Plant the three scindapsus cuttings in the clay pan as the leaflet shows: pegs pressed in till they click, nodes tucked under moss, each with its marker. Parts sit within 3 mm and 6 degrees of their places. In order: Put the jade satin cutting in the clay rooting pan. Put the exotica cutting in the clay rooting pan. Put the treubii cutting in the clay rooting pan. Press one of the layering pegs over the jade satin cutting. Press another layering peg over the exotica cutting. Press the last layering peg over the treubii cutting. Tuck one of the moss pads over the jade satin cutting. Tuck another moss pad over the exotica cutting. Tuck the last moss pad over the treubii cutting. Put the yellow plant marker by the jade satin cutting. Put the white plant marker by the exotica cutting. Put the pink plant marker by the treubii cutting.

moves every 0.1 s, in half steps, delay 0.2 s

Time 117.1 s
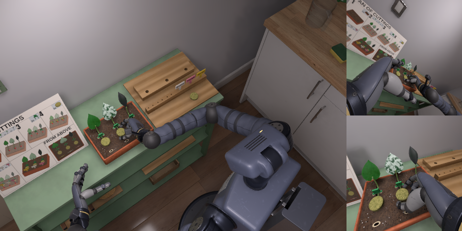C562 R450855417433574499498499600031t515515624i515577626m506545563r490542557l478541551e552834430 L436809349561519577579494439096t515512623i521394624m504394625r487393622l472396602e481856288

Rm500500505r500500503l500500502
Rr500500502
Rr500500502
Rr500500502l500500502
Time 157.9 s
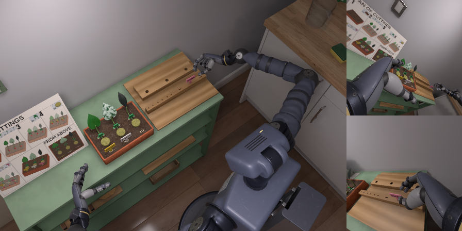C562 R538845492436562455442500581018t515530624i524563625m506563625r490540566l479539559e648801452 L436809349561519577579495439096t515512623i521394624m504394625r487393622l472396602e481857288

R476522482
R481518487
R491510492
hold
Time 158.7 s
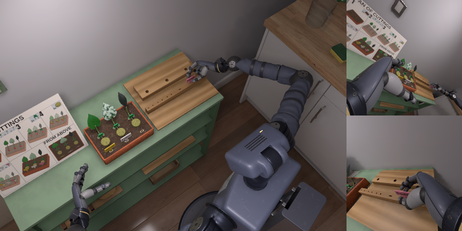C562 R531851488436562455443500582018t515530624i524563625m506563625r490540566l479539559e645804453 L436809349561519577579494439096t515512623i521394624m504394625r487393622l472396602e481857288

Rt500503500i500495500m500496500
Rm500496500
Rt500503500i500495500m500496500
Rt500503500i500495500m500496500
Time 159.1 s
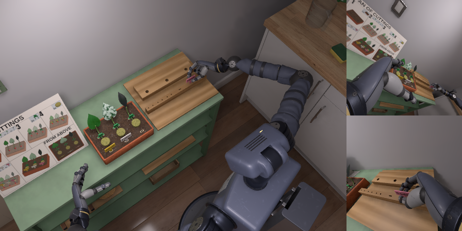C562 R531851488436562455443500582010t515533624i524558625m506559625r490540566l479539559e645804453 L436809349561519577579494439096t515512623i521394624m504394625r487393622l472396602e481857288

Ri500495500m500496500
Rt500503501m500496501
Rt499501500m500496500
Rt500504499i499498499m500499499r500500499
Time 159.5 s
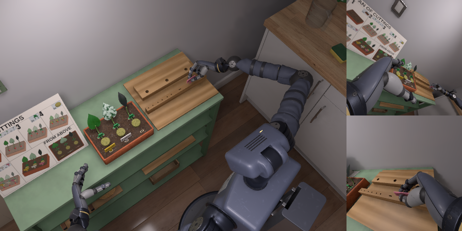C562 R531850488436562455443500582002t516536624i524553626m506554625r490540566l479539559e645804453 L436809349561519577579494439096t515512623i521394624m504394625r487393622l472396602e481857288

Rt501509496i499496498m500498497r500500497l500500498
Rt501513495i498494497m500497497
Rt501511496r500500497l501500497
Rm499494498r500500497
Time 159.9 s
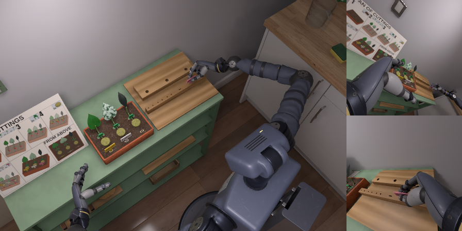C562 R532850488436562455443500582000t515538624i524551625m506553625r490540565l479539558e645804453 L436809349561519577579494439096t515512623i521394624m504394625r487393622l472396602e481857288

Rt501510497l501501498
Ri499494498r500500497l500500498
R500496500l500500498
R500482500t501511496r500501497l500500498
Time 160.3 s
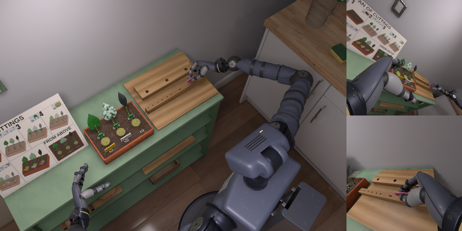C562 R532850488436562455443500582000t515538624i523551625m506553625r490540562l479540556e645804453 L436809349561519577579494439096t515512623i521394624m504394625r487393622l472396602e481857288

R500466500
R497454497m500495497r500501497l500501498
R490450488
R474460468
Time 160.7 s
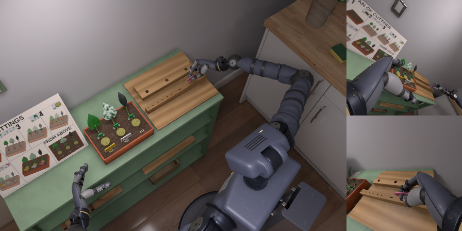C562 R531847488436562455443500582000t515538624i524551625m506552625r490541559l479540553e646803453 L436809349561519577579494439096t515512623i521394624m504394625r487393622l472396602e481857288

R454476445r500501499l500501499
R439484429501500502500
R435484424e469504516
R434486422501502502500t502511496r500501499e459512517
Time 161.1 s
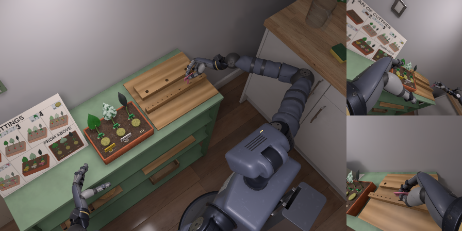C562 R524838480436563455443500582000t515538624i524551625m506552625r490541557l478541552e643803454 L436809349561519577579495439096t515512623i521394624m504394625r487393622l472396602e481857288

R432486422e451524517
R434490422501502502500e446530516
R434488422e440532516
R434490422
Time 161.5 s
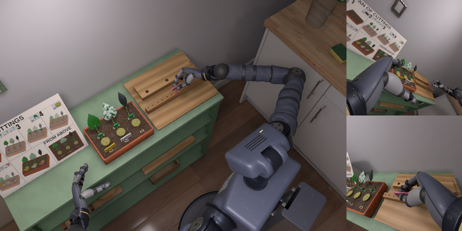C562 R509835463435562456443499582000t515538624i524551625m506552625r490542556l478542551e633807458 L436809349561519577579495439096t515512623i521394624m504394625r487393622l472396602e481856288

R432492422502500501500
R432498422
R434502422501502502500
R437508423501502502500e412540493
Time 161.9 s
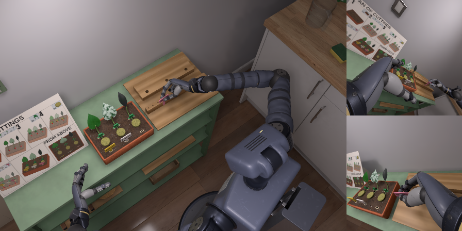C562 R496833448434562457444497582000t516538624i524551625m506552625r490542556l478542551e622813460 L436809349561519577579494439096t515512623i521394624m504394625r487393622l472396602e481857288

R437512425e413534489
R442516432
R451518442
R464516457501500502500
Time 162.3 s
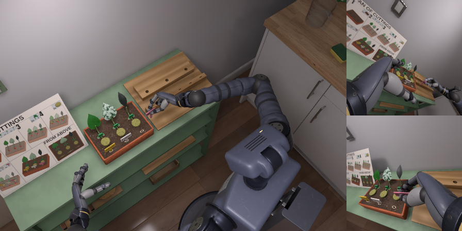C562 R480835429433561458444496583000t516538624i524551625m506552625r490542556l478542551e598824458 L436809349561519577579494439096t515512623i521394624m504394625r487393622l472396602e481857288

R477510472
R490504486
hold
R502500499
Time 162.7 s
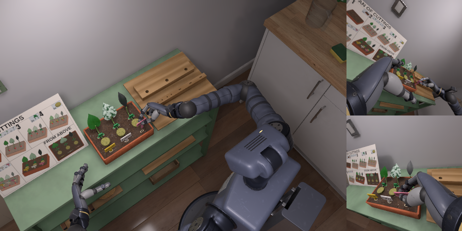C562 R473838421433561458444496583000t516538624i524551625m506552625r490542556l478542551e591828455 L436809349561519577579494439096t515512623i521394624m504394625r487393622l472396602e481857288

hold
R500500500
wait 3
R500510500497506497500
R501518502493510496500
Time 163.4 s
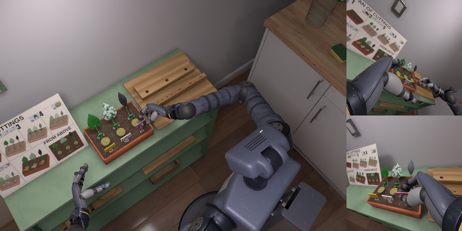C562 R473838421433561458444496583000t516538624i524551625m506552625r490542556l478542551e590828455 L436809349561519577579494439096t515512623i521394624m504394625r487393622l472396602e481857288

R500516500
R500508500
R502512499
R502516499
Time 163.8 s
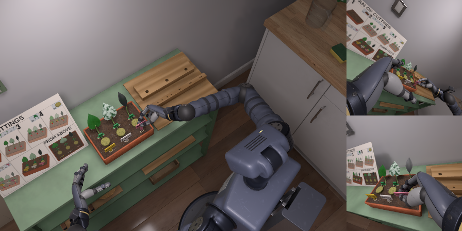C562 R473841421432561459448499585000t516538624i524551625m506552625r490542556l478542551e590830454 L436809349561519577579494439096t515512623i521394624m504394625r487393622l472396602e481857288

R500512500
hold
hold
hold
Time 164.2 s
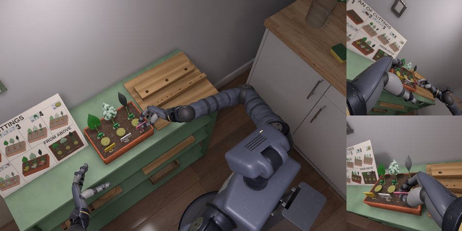C562 R473844421432561459448499585000t516538624i524551625m506552625r490542556l478542551e590831453 L436809349561519577579494439096t515512623i521394624m504394625r487393622l472396602e481857288

hold
R501512502e504500501
R501524502498500501500e506506498
R501528502e507510496
R502524499
R502514499
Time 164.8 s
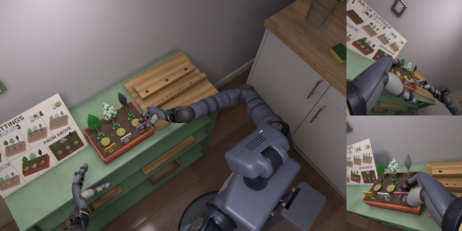C562 R473846421432561459448500585000t516538624i524551625m506552625r490542556l478542551e591832453 L436809349561519577579494439096t515512623i521394624m504394625r487393622l472396602e481857288

R500506500t501508497i499495498m500497498
Rt500503499i500498499m500499499
Rt500499500i500501500m500501500
Rt500498500i500503500m500502500
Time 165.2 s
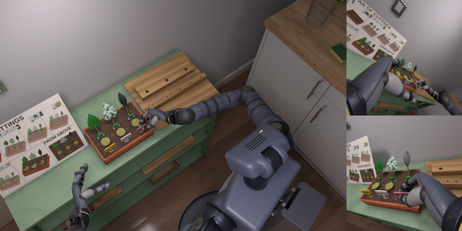C562 R473850421432560458448500585000t515538624i524551625m507552624r490542556l478542551e592834452 L436809349561519577579494439096t515512623i521394624m504394625r487393622l472396602e481856288

Rt500497500i500504500m500503500
Rt500496500i500504500m500504500
Rt500494500i500510500m500508500r500500503l500499501
Rt500496500r500499504l501498505
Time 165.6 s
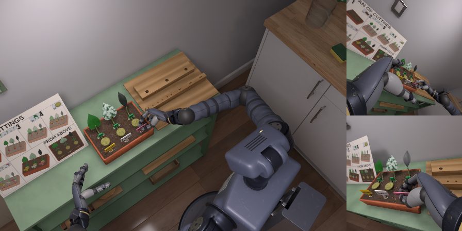C562 R473850421432560458448500585003t515536624i524554625m507554624r490542556l478542551e592834452 L436809349561519577579494439096t515512623i521394624m504394625r487393622l472396602e481856288

Rt500498501m500505501r500498507l500499504
Rr500500504l500499503
Rr500500504l500500502
Rm500501500r500500502
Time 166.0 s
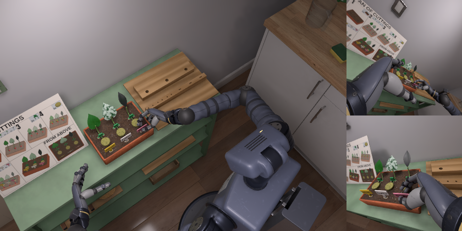C562 R473850421432560458448500585017t515531624i524563625m507562625r490541560l478540555e592834452 L436809349561519577579494439096t515512623i521394624m504394625r487393622l472396602e481856288

Ri499500500l501500502
Rr500500502
Rt500499500l500500502
R502498499r500500502
R507488504r500499501
R516478510t500496500i500504500m500504500
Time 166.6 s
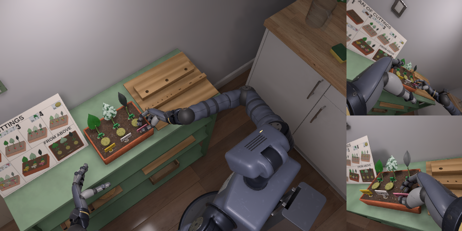C562 R473850421432560458448500585018t515530625i523564625m507564625r490541565l478540558e592833452 L436809349561519577579494439096t515512623i521394624m504394625r487393622l472396602e481856288

R525468513t500488500i500512500m500512500l501499501
R531462513499504498500t500482500i500518500m500518500
R540452507501510496500
R549444502504514493500e512468517
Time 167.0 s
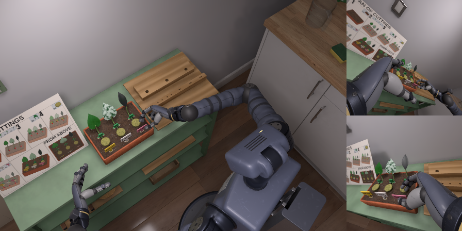C562 R477844423432560459448500586032t515523625i523571625m507571625r490540566l479539559e595831454 L436809349561519577579494439096t515512623i521394624m504394625r487393622l472396602e481856288

R556436500504516493500e507462517
R561432500503518491500e503462516
R554440500503518491500e496464514
R546448499504514493500
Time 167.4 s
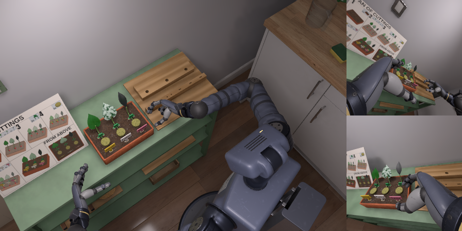C562 R488832424431564468458501591055t515512625i523582625m507582625r490540566l479539560e598825457 L436809349561518577579494439096t515512623i521394624m504394625r487393622l472396602e481857288

R533462498503510495500
R521476500503508495500
R511488501
hold
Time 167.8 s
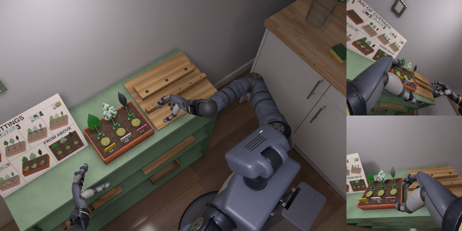C562 R497822424431568476468500595055t515511625i523582625m507582625r490540566l479539560e597818460 L436809349561519577579495439096t515512623i521394624m504394625r487393622l472396602e481857288

hold
hold
hold
hold
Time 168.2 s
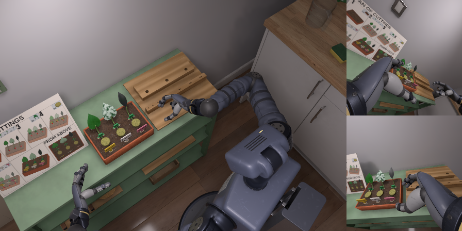C562 R498821424431569477469500595055t515511625i523582625m507582625r490540566l479539560e596817460 L436809349561519577579494439096t515512623i521394624m504394625r487393622l472396602e481857288

hold
hold
hold
R500500500
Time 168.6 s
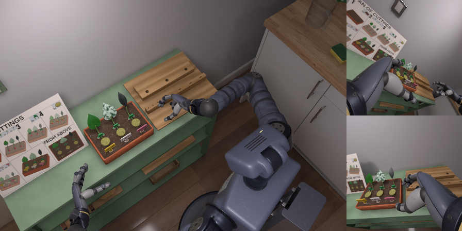C562 R498821424432569477469500595055t515511625i523582625m507582625r490540566l479539560e596817460 L436809349561519577579494439096t515512623i521394624m504394625r487393622l472396602e481857288

done
